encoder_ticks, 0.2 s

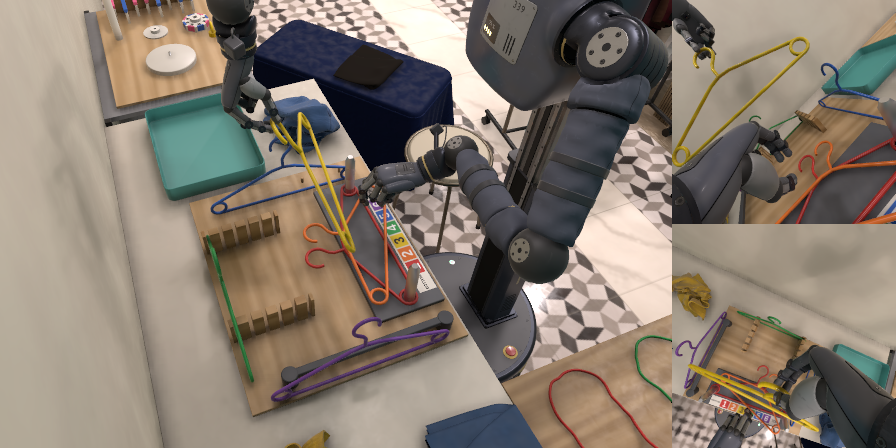R joints 101 15 -100 65 108 -83 62, 577 -18 464, -59 24 -77, 77 -10 -62, 3, tips 15 37 124, 23 55 125, 6 56 124, -10 42 56, -22 42 51. L joints 36 29 -102 120 -30 -81 89, 365 6 190, 37 -8 -93, -88 28 -38, 24, tips 15 -28 124, 24 -66 125, 6 -66 125, -10 -40 66, -21 -40 59. Torso joints 921. Base. Camera 752 750 1111, -23 -59 -77, -93 37 0
3203,2214,907,2784,3280,1107,2750,3,15,37,124,23,55,125,6,56,124,-10,42,56,-22,42,51,2458,2383,889,3408,1708,1124,3061,24,15,-28,124,24,-66,125,6,-66,125,-10,-40,66,-21,-40,59,921,0,0,2048

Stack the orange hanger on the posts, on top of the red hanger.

3201,2213,907,2782,3280,1107,2748,0,17,51,119,21,46,122,6,48,121,-10,42,56,-22,42,51,2464,2372,890,3361,1824,1181,3043,23,15,-28,124,24,-66,125,6,-66,125,-10,-41,66,-21,-40,59,922,0,0,2048
